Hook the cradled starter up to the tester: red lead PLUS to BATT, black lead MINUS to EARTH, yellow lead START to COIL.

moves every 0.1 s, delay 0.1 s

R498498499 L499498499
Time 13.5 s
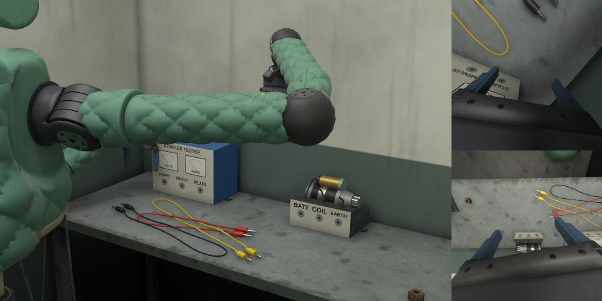C516 R538613703500600500407500537110e537579578 L420692845500600500407500537110e329683770

R498498499
L500496500
L502493501501500499500
L504488502503500498500e505492506
L506484503504501498500e504489509
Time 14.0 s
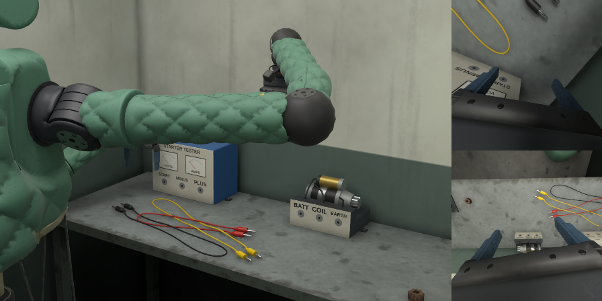C516 R538613703500600500407500537110e537579578 L421690846501600502407500537110e329682771

L508480505504501498500e505486511
L510478505504501497500e506484512
L511473505505501497500e506482513
L513469505506501497500e507481514
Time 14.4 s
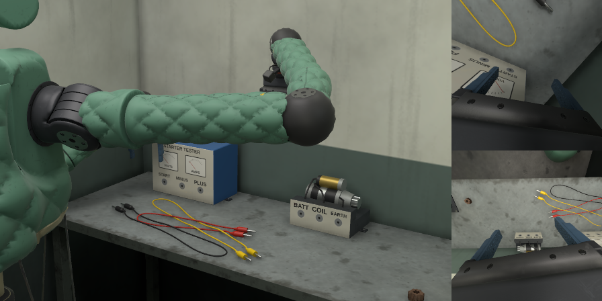C516 R538613703500600500407500537110e537579578 L426681848504600508408501539110e329677775

L515466506507502496500e507479515
L499500500500500500500
L500498500
hold
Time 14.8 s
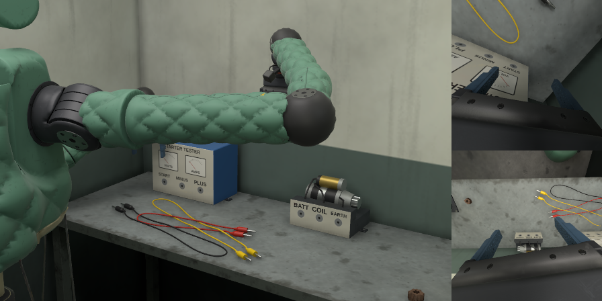C516 R538613703500600500407500537110e537579578 L426680848505599509408501539110e329676776

hold
hold
B500499500
B499494501
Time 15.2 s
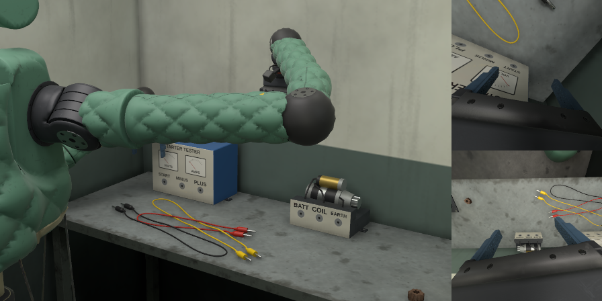C516 R538613703500600500407500537110e537579578 L427679848505599509408501539110e330676776

B497486503
B495477505
B493470506
B492465506
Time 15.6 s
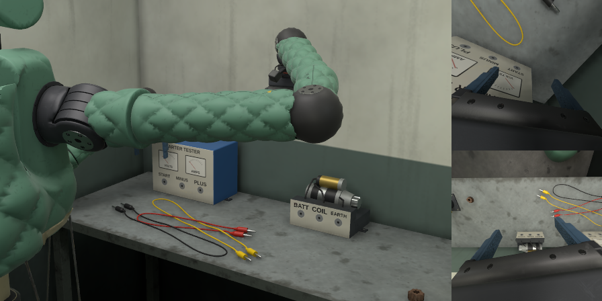C516 R545613700500600500407500536110e545578574 L431680844505599509407501538110e336676770

B491461507
B491458508
B491459508
B492462507
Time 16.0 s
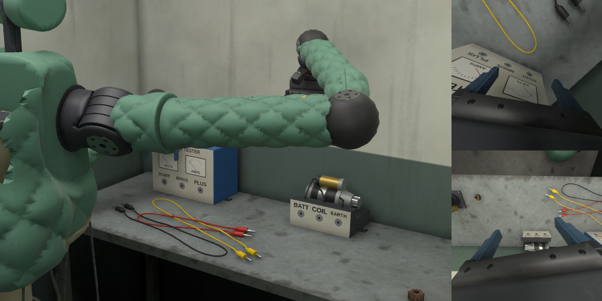C516 R559613694500600500406500534110e561579569 L442679836504599510407501536110e347676760

B493467506
B495474505
B496482503
B498491501
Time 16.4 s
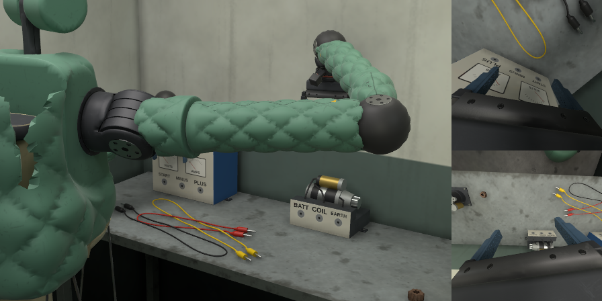C516 R568613691500600500405500532110e572579567 L449680831504599510406501534110e355676753

hold
hold
hold
hold
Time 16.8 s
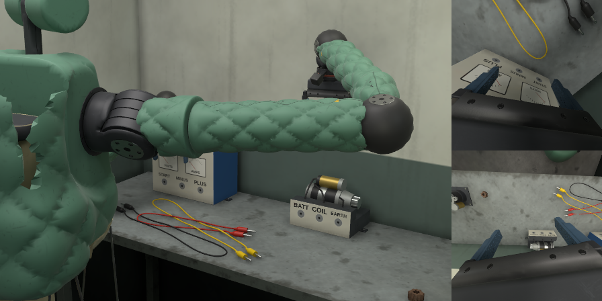C516 R567613691500600500405500532110e573579566 L448680831504599509406501534110e355676753

hold
hold
hold
hold
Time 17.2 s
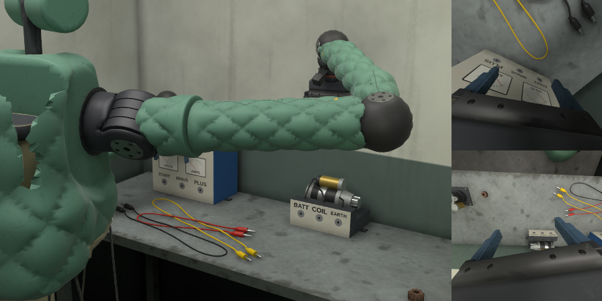C516 R568613691500600500405500532110e572579566 L449679830504599510406501534110e356676753

L498491499502500499500
R498498499 L500482498505500498500
L502468496509500497500
L503457495513500496500
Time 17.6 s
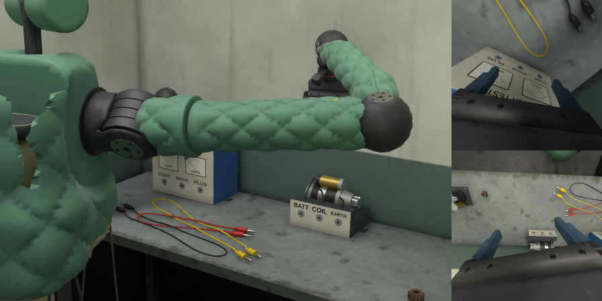C516 R568613691500600500405500532110e572578566 L449673830507598517406501534110e355676754

L503449495515500494500
L504448495515500494500
L504446495516500494500
L504446495516500494500
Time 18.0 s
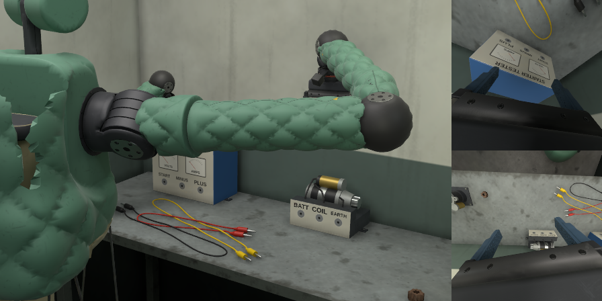C516 R568613691500600500405500532110e572579566 L452650828515591539406500534110e353673756

L503447495516500494500
L502451495514500495500
L501463496511500496500e501488508
L500476497507500498500
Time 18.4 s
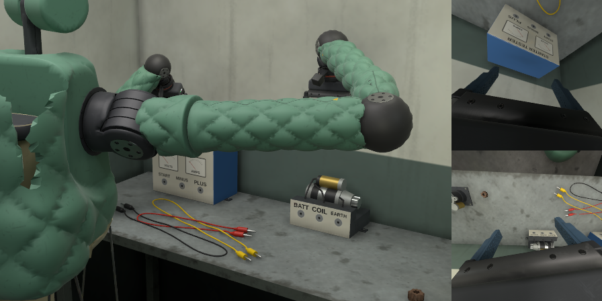C516 R568613691500600500405500532110e573579566 L453630826521580557406500534110e352668760

L499488499503500499500
hold
hold
hold
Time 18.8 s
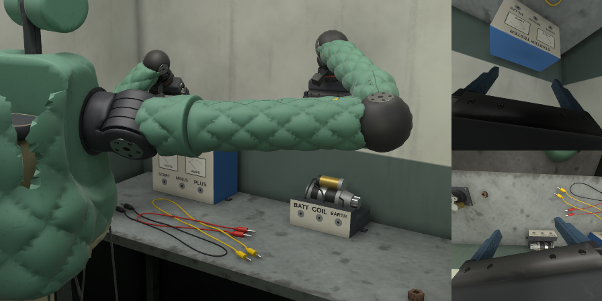C516 R568613691500600500405500532110e573579566 L453628826522578559406500534110e352667760

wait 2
L498498498
L497497498
hold
L498498499
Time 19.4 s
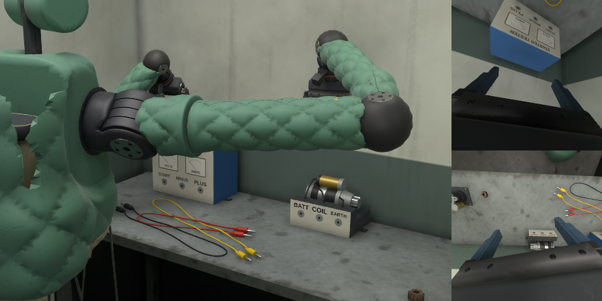C516 R568613691500600500405500532110e573578566 L453627826522578559406500534110e352667760

hold
hold
L500492498502500499500
L502483497504500498500
L502469495506500498500
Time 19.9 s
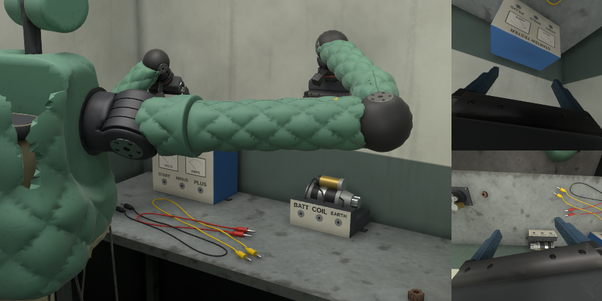C516 R568613691500600500405500532110e572578566 L454624825523576561406500534110e352666761

L501457494508500497500
L500447493510500496500
L499446492511500496500
L499444492512500496500e507475513
